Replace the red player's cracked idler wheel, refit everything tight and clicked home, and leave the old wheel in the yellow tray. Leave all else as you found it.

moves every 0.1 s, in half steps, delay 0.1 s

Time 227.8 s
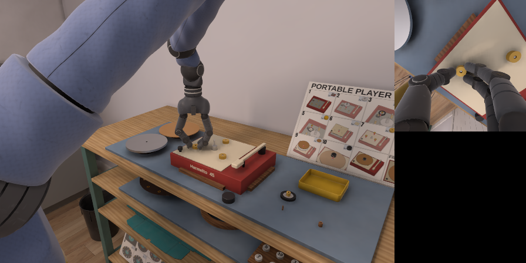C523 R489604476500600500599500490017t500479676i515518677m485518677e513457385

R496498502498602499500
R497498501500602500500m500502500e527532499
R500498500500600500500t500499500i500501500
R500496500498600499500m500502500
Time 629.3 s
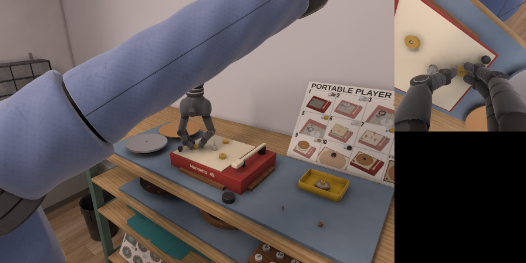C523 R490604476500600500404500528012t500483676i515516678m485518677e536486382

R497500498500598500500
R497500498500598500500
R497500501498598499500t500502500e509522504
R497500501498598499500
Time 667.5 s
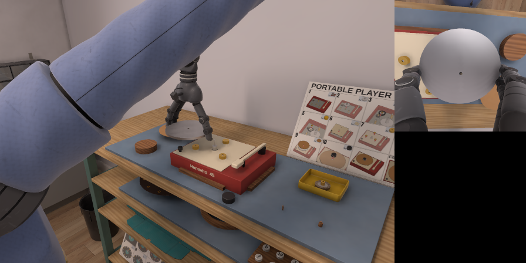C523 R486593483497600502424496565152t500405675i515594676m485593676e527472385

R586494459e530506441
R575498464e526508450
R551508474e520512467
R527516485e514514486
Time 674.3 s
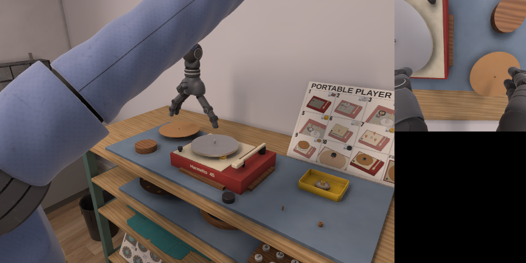C523 R485595513498600501425498566152t500388663i515610665m485610665e513476408

R442510601501500498500e425532594
R449530591e434544588
R458554573e448554574
R472562549
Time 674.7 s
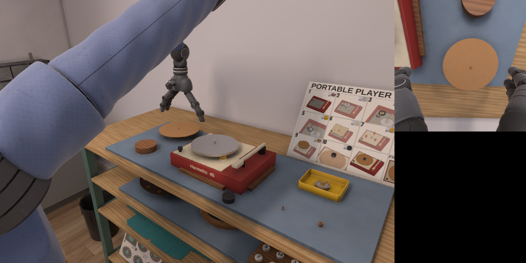C523 R473598534499600500425499566152t500388663i515610665m485610665e497482428

R487556523
R497536505
hold
hold
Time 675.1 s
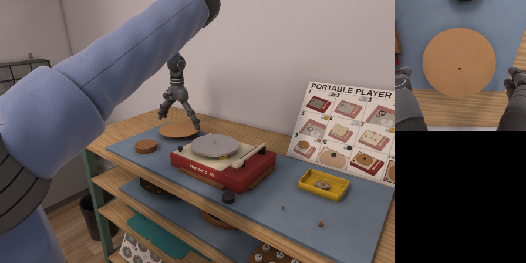C523 R470610541499600500425499566152t500388663i515610665m485610665e493490436

hold
R497502501
R498514499
R501524498
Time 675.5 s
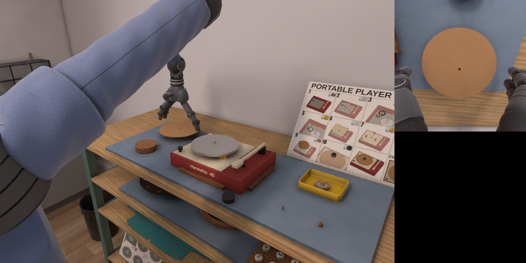C523 R470610541499600501425498566152t500388663i515610665m485610665e494491435

R501528498
R499524497
R497520498
R496516499
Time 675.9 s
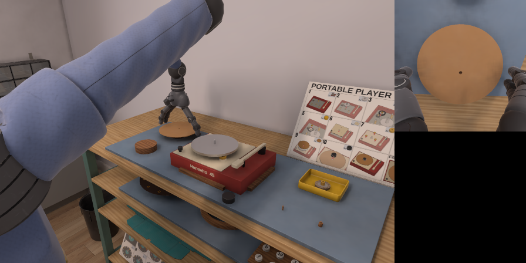C523 R470616541499600501425498566152t500388663i515610665m485610665e495494436

R497508501
hold
hold
hold
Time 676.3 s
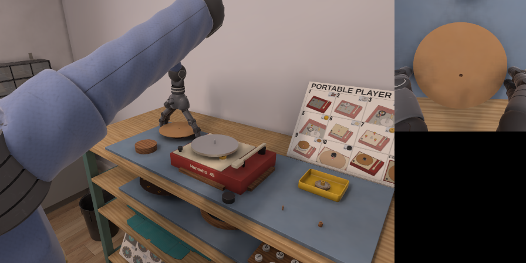C523 R470618541499600501425498566152t500388663i515610665m485610665e495496437

Rt500508506i500492506m500491507
Rt500511508i500489508m500487509
Rt500511508i500489508m500487509
Rt500505504i500491507m500497502
Rt500501500i500501499m500497501
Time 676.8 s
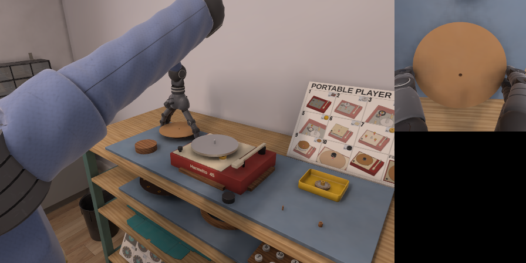C523 R470618541499600501425498566152t500395668i515603670m485603671e495496437

Rt500503501i500499499m500495501
Rt500505502m500494503
Rt500507504i500496502m500493504
hold
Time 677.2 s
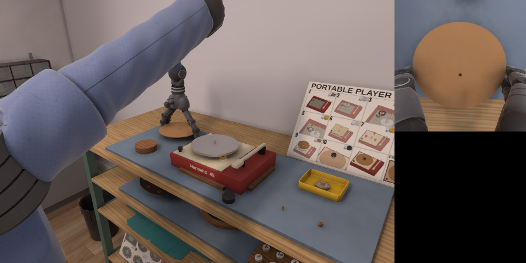C523 R470618541499600501425498566152t500395668i515603670m485602671e495496437

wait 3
R497496498
R497492498
R498486499
R498468499
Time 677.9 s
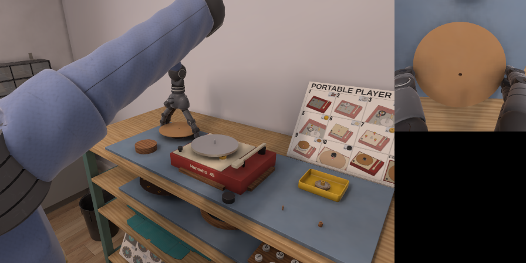C523 R470617541499600501425498566152t500395669i515603670m485602672e496495436

R499446494e490470493
R507426478e497452479
R518416459
R531428436
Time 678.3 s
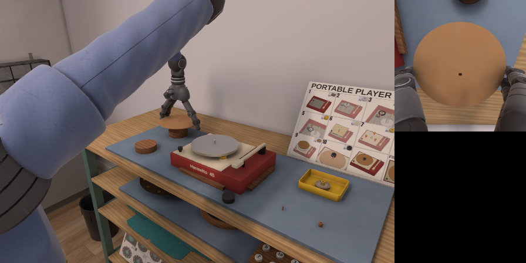C523 R472605538499600501425498566152t500395669i515603670m485602672e495488433

R542444420
R550464408e560470425
R549482403e560476422
R550492401e561484420
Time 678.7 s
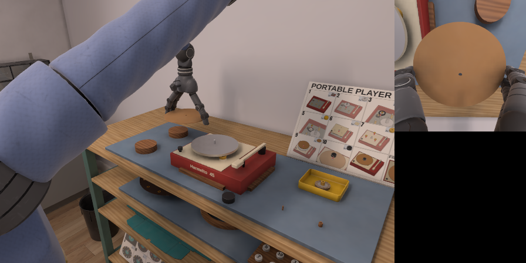C523 R481595520499600502425498566152t500395669i515603671m485602672e507478417

R550496401e562492419
R550498401e558494418
R550498401e554496416
R550498401e550498415
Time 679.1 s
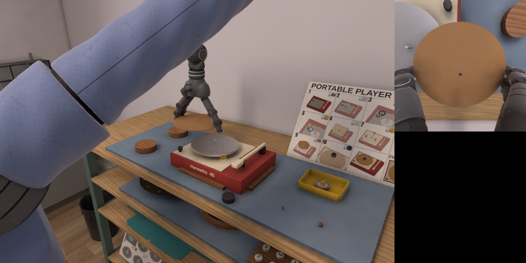C523 R493595499499600502425498566152t500395669i515603671m485602672e521474398

R549498403e545500415
R544500409e540502419
R539504420e535506430
R527516446
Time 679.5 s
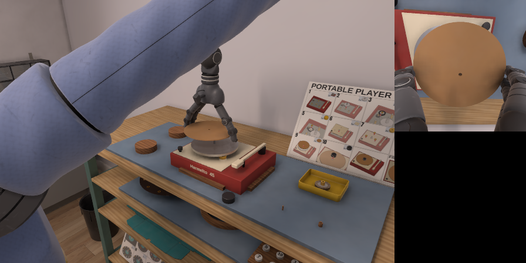C523 R504595479499600502425498566152t500395669i515603671m485602672e531473378

R512526472
R502520489
hold
R497498501498500499500
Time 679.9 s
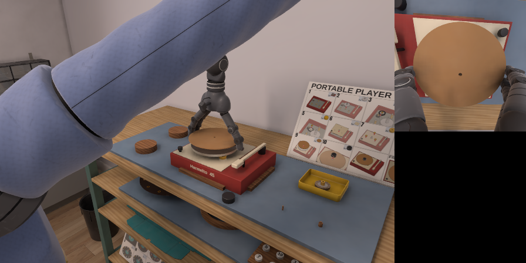C523 R507599473499600501425498566152t500395669i515603671m485602672e535476371

hold
hold
R498500499
R497502501
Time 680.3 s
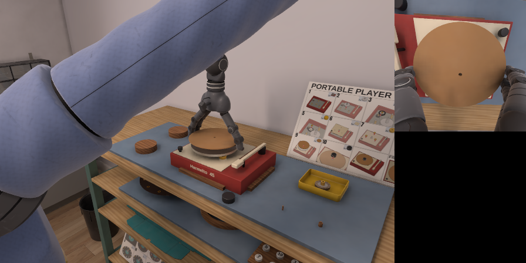C523 R507599473499600501425499566152t500395669i515603671m485602672e535476372

R497504501
R497504501
R497504501
R497502501
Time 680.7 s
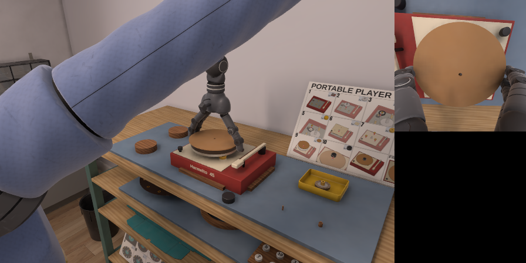C523 R507601473499600501425499566152t500395669i515603671m485602672e535477372

R497500501m500494502
R497500501
hold
R497500498
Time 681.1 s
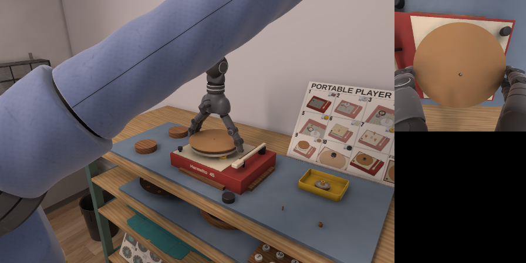C523 R507601473499600501425499566152t500395669i515603670m485602671e535477373

hold
hold
R500500500
hold
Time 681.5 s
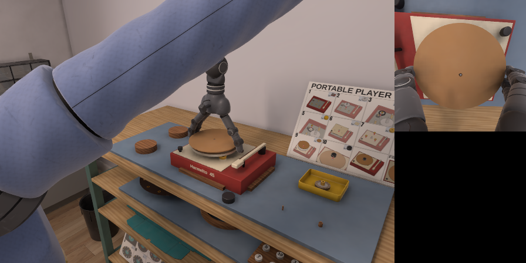C523 R507602473499600501425499566152t500396669i515603670m485602671e535477373

R497504501
R497496501
hold
hold
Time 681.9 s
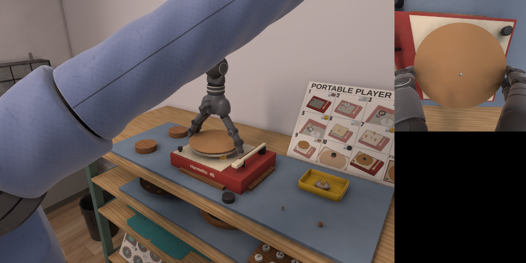C523 R507602474499600501425499566152t500396669i515603670m485602671e536478373

Ri500496502m500493504
R498498499
hold
hold
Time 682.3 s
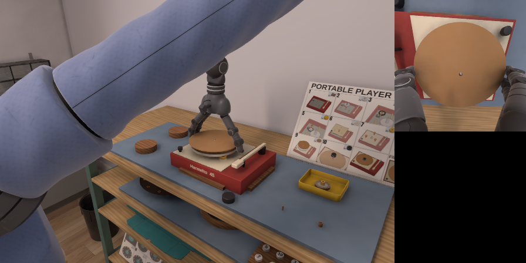C523 R507602473499600501425499566152t500396669i515603670m485602671e536477373

R497498501502500501500
hold
R498500499
R497500498501500498500
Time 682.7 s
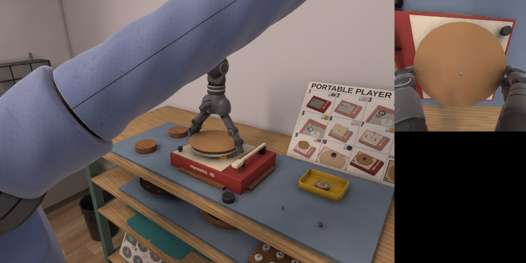C523 R507602474498600501425498566152t500396669i515603670m485602671e536478372

R498502499
R497504501
R497506501
R498506499
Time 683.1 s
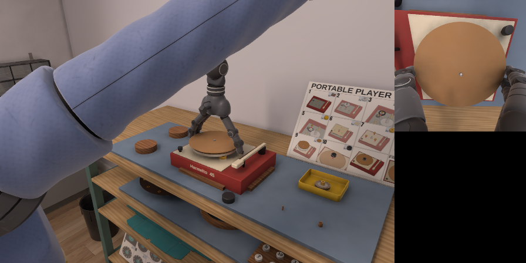C523 R507603473499600502425498566152t500396669i515603670m485602671e536478372

R498504499
R498504499
R497504501t500504502
R497504501
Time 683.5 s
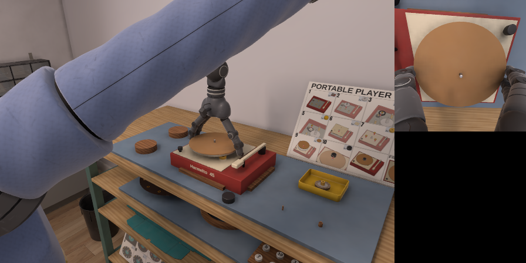C523 R507605473499600502425498566152t500396669i515603670m485602671e537479372

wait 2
Rt500504502m500494503
Rt500501501i500499501m500498501
Rt500499500i500501500m500501500
Rt500498498i500502498m500502498
Rt500497497i500503497m500503497
Rt500496496i500504496m500504496
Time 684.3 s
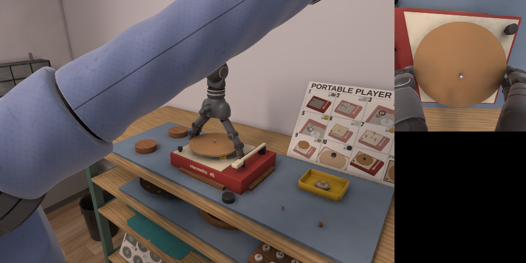C523 R508605474499600502425498566152t500394668i515605669m485604670e537480373

Rt500496497i500505496m500507495
Rt500497498m500505496
Rt500498499m500503498
R497494498
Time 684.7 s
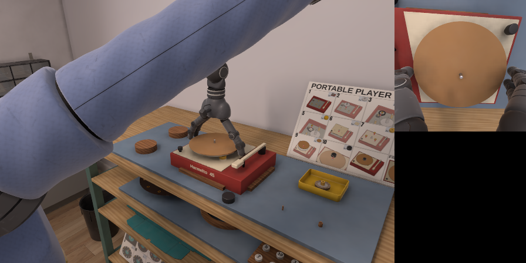C523 R508605474499600502425498566152t500390664i515609665m485610665e537480373

R498490499
R497480501
R497472501
R496466499
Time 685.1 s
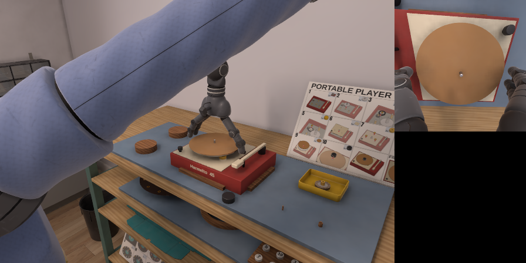C523 R508603473499600502425498566152t500389664i515610665m485610665e537479372

R496464499e492482494
R497462501
R497464501498500499500
R498466499497500498500
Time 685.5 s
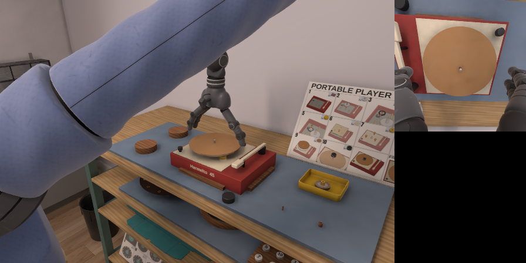C523 R507595474499600502425498566152t500389664i515610665m485610665e535475370

R497468501
R497478501
hold
hold
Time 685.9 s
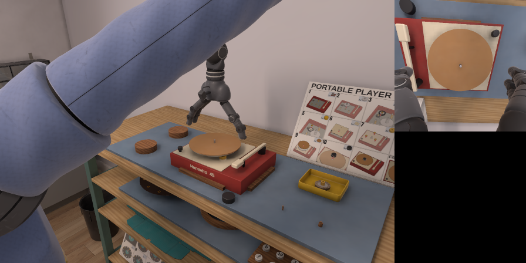C523 R508590473500600501425499566152t500389664i515610665m485610665e533472370

hold
Rm500499500
R496496499t500505504i500495504m500495504
Rt500511509i500488509m500488509
Rt500516511i500483511m500483511
Rt500515509i500484510m500484510
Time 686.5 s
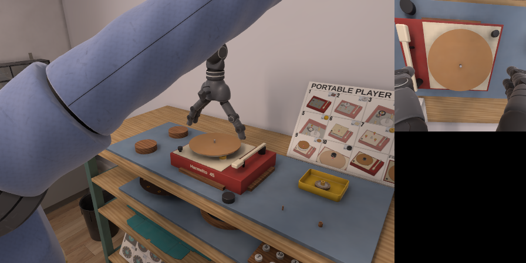C523 R507590473500600501425500566152t500393667i515606668m485606668e533472370

Ri500490506
hold
Rt500502501
hold
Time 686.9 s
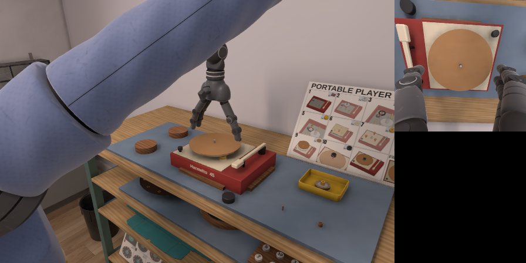C523 R507590473500600501425499566152t500408676i515591678m485591678e533472370

R497498493t500508500i500492500m500492500
R499498480t500512500i500488500m500488500
R501496462t500512500i500488500m500488500
R504496445t500509500i500489500m500489500e513500456
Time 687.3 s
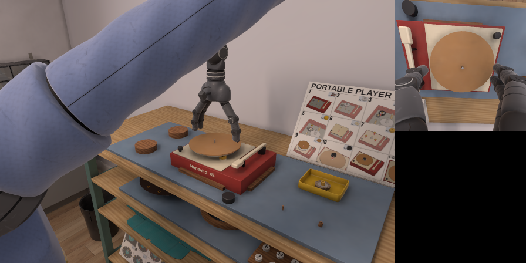C523 R508590471500600501425500566141t500417677i515581678m485581678e534472368

R504498430t500507500i500489500m500489500e517498439
R504498418t500506500i500489500m500489500
R507498411t500506500i500489500m500489500
R508498409t500506500i500489500m500489500
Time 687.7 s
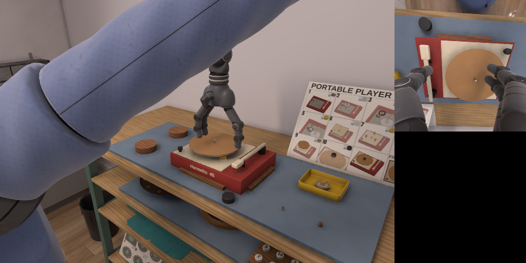C523 R510590455500600501425499566119t500427677i515568678m485568678e537471355

R507500408t500507500i500488500m500489500e517510415
R507502408t500508500i500488500m500489500e512510414
R505508410t500509500i500488500m500488500
R506520412t500509500i500488497m500488498
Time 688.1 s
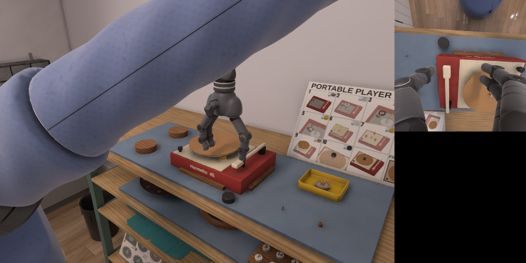C523 R512591435500600501425499566098t500435677i515555678m485555678e541473335

R506536420t500509500i500488492m500488493
R505554436t500509499i500488486m500488486e518540452
R502566453t500509500i500488485m500488484
R500566476498500499500t500510496i500496492m500495491
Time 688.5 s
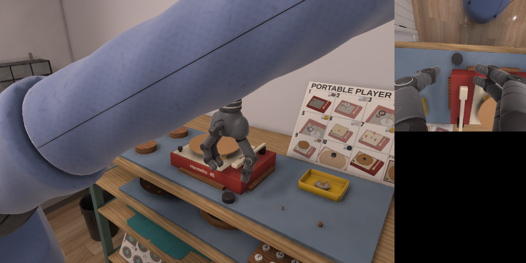C523 R514601419500600501425499566070t500446677i515538668m485539669e545481320

R498560489t500512490i500497495m500497495
R498544499t500512485i500498498m500498498
R497528501t500512485i500498498e507514507
Rt500506498
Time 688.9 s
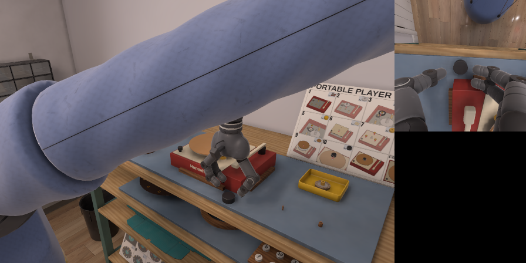C523 R514613417500600500425500566050t500461665i515533661m485533661e549488321

Rt500497504
Rt500499500
R498498499t500499499i500499500m500499500
R498504499t500501497i500499500m500499500
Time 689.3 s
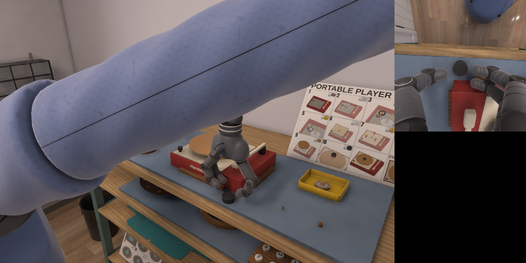C523 R514614417500600500425500566048t500463663i515533660m485533660e549488322

R498514496t500501498
R496520495t500503497i500498499m500498499
R497520498t500501498i500500499m500500499
R497516501t500502498i500501500m500501500
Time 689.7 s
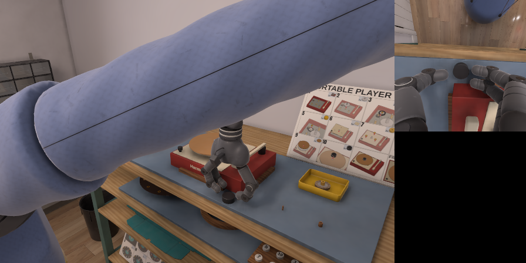C523 R514617416500600500425500566044t500465660i515531660m485531660e550490322

R497514501e508522498
R498508499e508528498
R498502499
hold
